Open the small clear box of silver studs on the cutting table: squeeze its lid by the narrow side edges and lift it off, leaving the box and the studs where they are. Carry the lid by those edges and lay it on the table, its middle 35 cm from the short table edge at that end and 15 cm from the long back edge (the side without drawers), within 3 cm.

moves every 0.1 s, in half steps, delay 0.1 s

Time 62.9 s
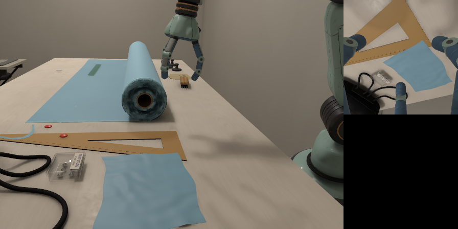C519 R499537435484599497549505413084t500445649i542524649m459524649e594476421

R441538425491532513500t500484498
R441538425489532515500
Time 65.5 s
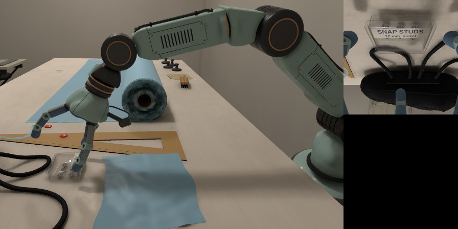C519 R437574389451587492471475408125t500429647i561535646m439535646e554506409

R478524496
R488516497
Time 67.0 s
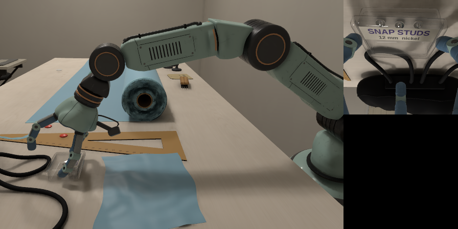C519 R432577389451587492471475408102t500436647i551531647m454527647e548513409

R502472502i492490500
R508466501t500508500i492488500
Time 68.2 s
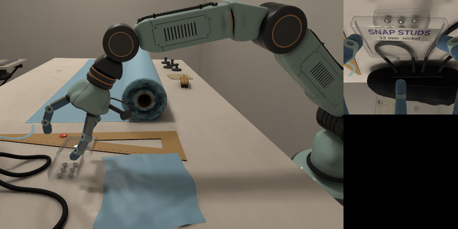C519 R441567391451587496463475411097t500437647i552530647m460523646e556504409

R591490524502530496500
R597494525500532496500
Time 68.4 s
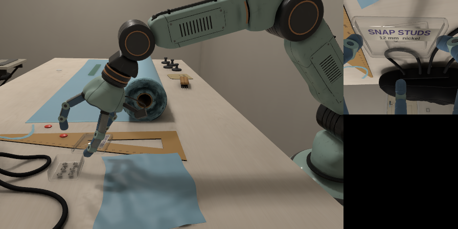C519 R450566393451587502453476415097t500437647i552530647m460523646e563497409

R601494525500534496500
R601496525502532496500
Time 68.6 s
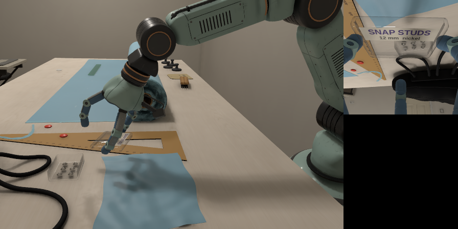C519 R461566397453588507443476422097t500437647i552530647m460523646e571490409

R601498527499530494500
R601500527499530494500
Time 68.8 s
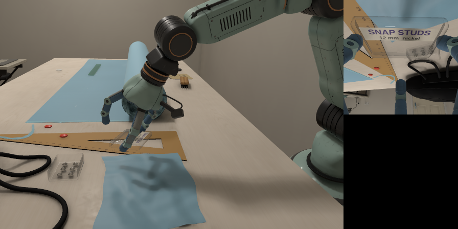C519 R473565400455588513434476429097t500437647i552530647m460523646e580484409

R603504525499532494500
R600506523500532496500
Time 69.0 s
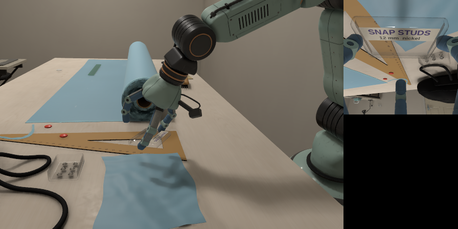C519 R484565403458589518426477437097t500437647i552530647m460523646e588480410

R599506525500532496500
R601508527499532494500
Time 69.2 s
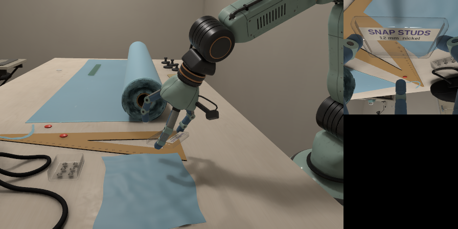C519 R495566406461589522418477447097t500437647i552530647m460523646e595477412

R601512527499532494500
R601514525499534494500
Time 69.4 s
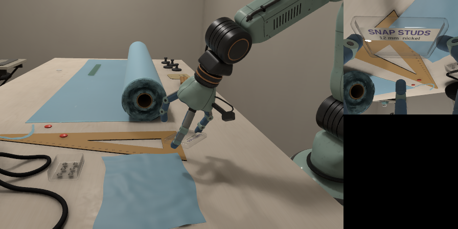C519 R506567409465590526412478457097t500437647i552530647m460523646e602475413

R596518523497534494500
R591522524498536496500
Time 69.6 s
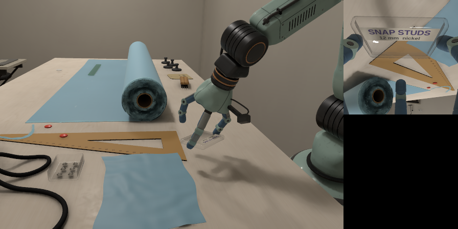C519 R517569412470591530407479469097t500437647i552530647m460523646e609473415

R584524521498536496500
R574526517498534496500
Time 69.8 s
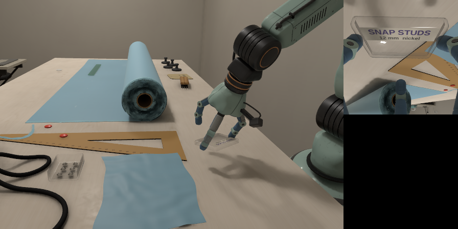C519 R528572414475591533404480482097t500437647i552530647m460523646e614472417

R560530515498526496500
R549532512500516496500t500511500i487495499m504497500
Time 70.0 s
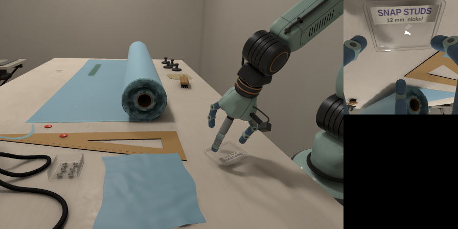C519 R535575416479591535402480493087t500443647i547522647m460523646e618472418

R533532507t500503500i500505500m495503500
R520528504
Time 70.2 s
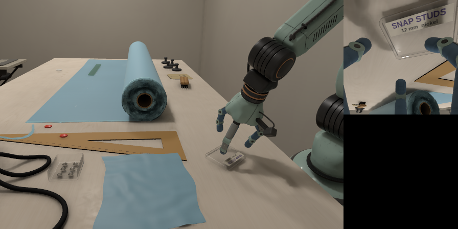C519 R540578417482592536402481498078t500449647i541520646m462522646e619471419

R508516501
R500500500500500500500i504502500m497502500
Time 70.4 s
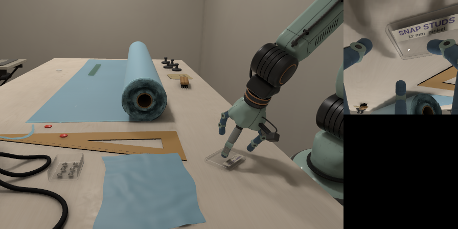C519 R542580418482592535402481498084t500448647i542525646m457525646e619471419

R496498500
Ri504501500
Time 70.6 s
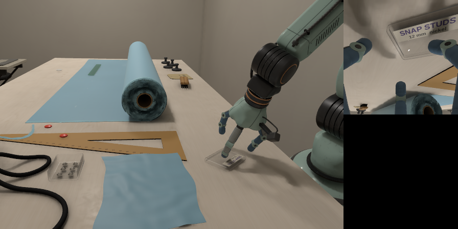C519 R542580418482592535402481498087t500448647i544526646m456526646e619471419

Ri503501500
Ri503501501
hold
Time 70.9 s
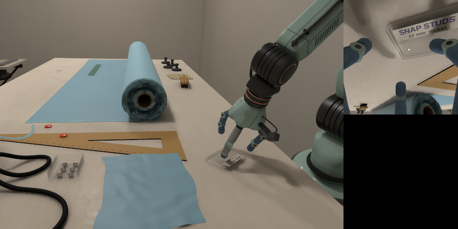C519 R541580418482592535402481498088t500448647i545526646m455526647e619471419

Rt500496500i506502501m497502500
R498492500t500484499i518509499m486508500
R498478500t500482500i524512498m484509500
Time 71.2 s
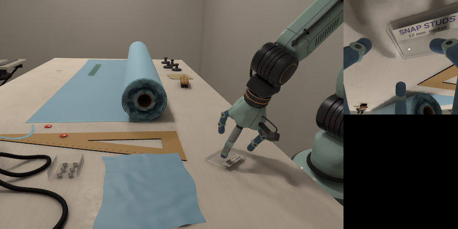C519 R541580418482592535402481498089t500447647i545527647m455526647e619471419

R496470496504496504500i516509499
R493466493511490507500i503502500
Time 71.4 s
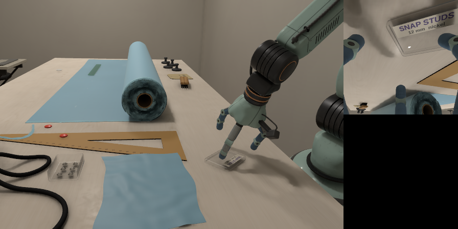C519 R541578418482592535402481498117t500434647i560534647m444532647e620471419

R489468491515484511500i496499501
R485472487517482514500
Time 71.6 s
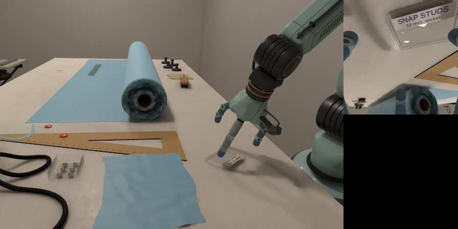C519 R540574417478590538402479494129t500429647i566537646m439535647e622471421

R485478485520480516500
R483488486520480516500
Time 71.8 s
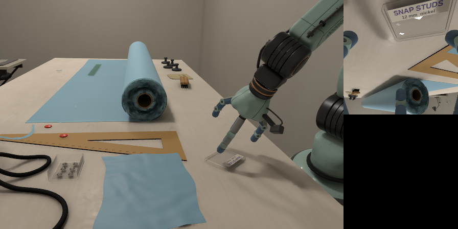C519 R539571416470586542404474485127t500429647i563536647m439535647e623471422

R483502486520480516500
R485514485518480516500
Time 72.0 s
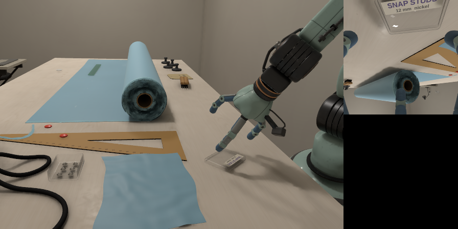C519 R537569415464582545407471478126t500429647i562536647m439535647e623471423

R487524487515484513500
R491532491511488509500
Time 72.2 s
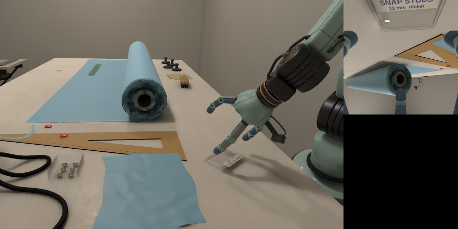C519 R534570413453574548412466467126t500429647i562536647m439535647e620471422

R493534495
R496532498502498502500
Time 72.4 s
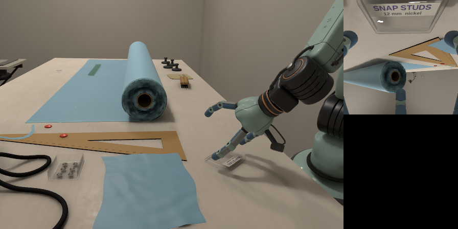C519 R533573412449570549415465461126t500429647i562536647m439535647e617471420

R500528500
R500520500
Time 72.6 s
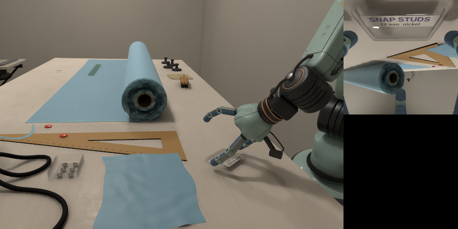C519 R532577412448569549415465460126t500429647i562536647m439535647e614472417

R500510500
Ri500499500
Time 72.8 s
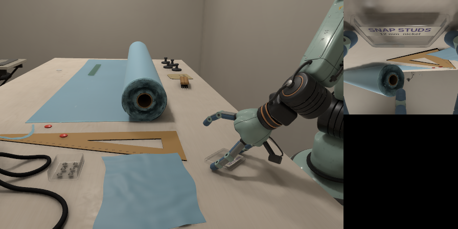C519 R532579412448569550415464460126t500429647i561537647m439535647e613472416

hold
hold
Rt500509500i494494500m508495500
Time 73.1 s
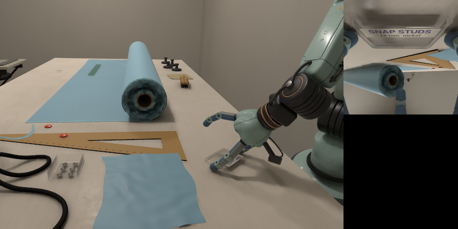C519 R533579411448569549415465460126t500429647i561537647m439535647e613472416

R500504500498500502500t500512500i491493500m510494500
Ri491493500m510494500
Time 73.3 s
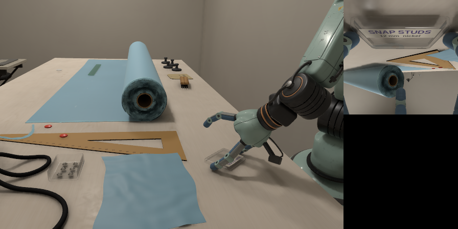C519 R533580411448569549415465460117t500434647i558534647m443533647e613472416

Rt500506500i490494500m510494500
R502502500t500496500i497497500m502499500
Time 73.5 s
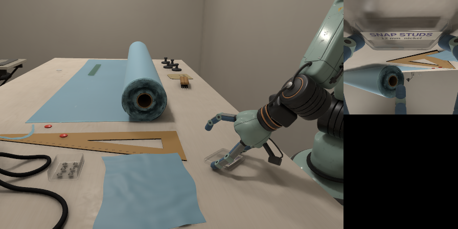C519 R532580411447569549416464460106t500438647i554532647m449529647e613472416

Rt500500501i494494501m504498501
Rt500501501i494493501m504498501
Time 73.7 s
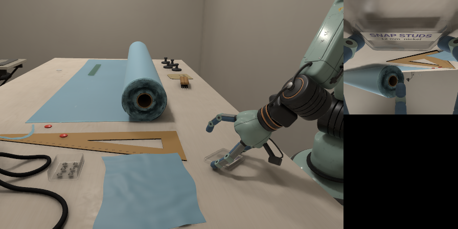C519 R533580411447569549416464460104t500438647i553533646m452528647e613472416

Rt500507500i490490500m509495500
R500494500t500508499i490490500
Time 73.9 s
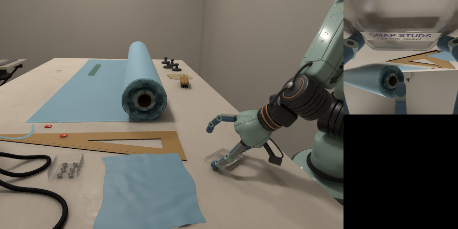C519 R533580411447569549416464460101t500438648i552532647m455526647e613472416

R500486500
R504478502t500508500
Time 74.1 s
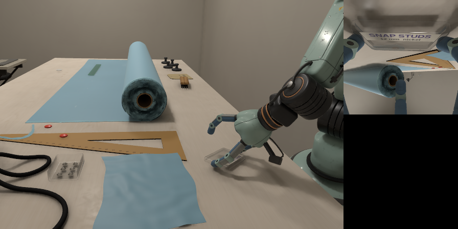C519 R533580411447569549416464460097t500438647i551532647m459524647e613472416

R506476503
R504484502i492489500
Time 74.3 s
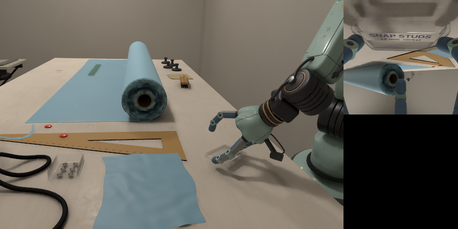C519 R533577412447569549416464460096t500438646i551532647m460523647e615472418

hold
hold
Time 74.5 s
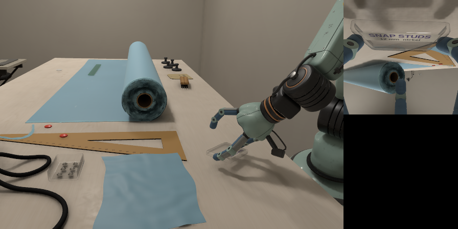C519 R534575412447569549416464460096t500437646i551532646m460523647e616471419

R511500507
R523500514500500498500i493489500
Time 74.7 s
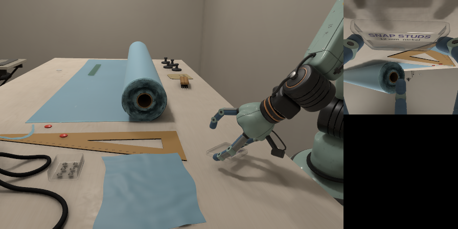C519 R534575412447569549416464460096t500437646i551532646m460523647e616472419

R534506517502500496500
R534516517501500494500
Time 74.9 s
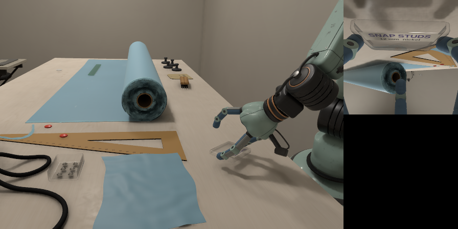C519 R537575414448570549415464460096t500437646i551531646m460523647e618471421

R523520512i493488500
R510520505
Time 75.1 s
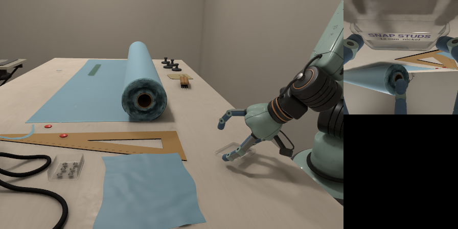C519 R540577415449571549415466460096t500437646i551531646m460523647e620471422

R504516502
R500510500
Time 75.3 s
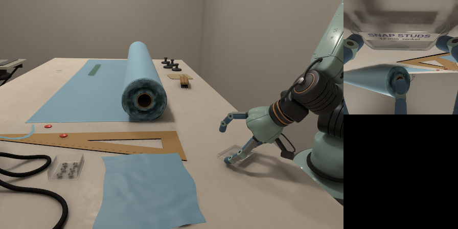C519 R541579416449571549415467460097t500437646i552531646m460523647e619471422

hold
hold
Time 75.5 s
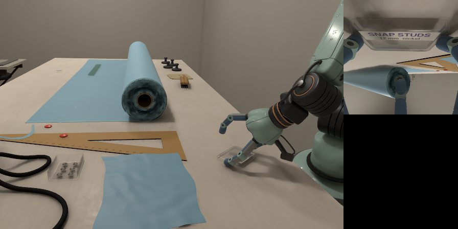C519 R541580416449571549415466460097t500437646i552531646m460523647e618471421

R500502500t499506501i494493501
Rt500502500i498497500
Rt500499500i501500500m499501500
Rt500497500i503501500m497502500
Rt500495500i505502500m495503500
Rt500490499i512505500m482510500
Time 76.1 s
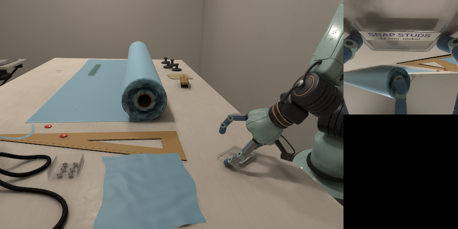C519 R541580416449571549415467460099t500436646i552532646m460524647e618471421

Ri514505500
Rt500492499i515504499
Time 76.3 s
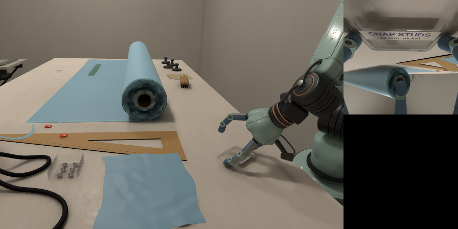C519 R541580416449571549415467460107t500433647i554534647m454527647e618471421

Ri514502498
Ri514502497
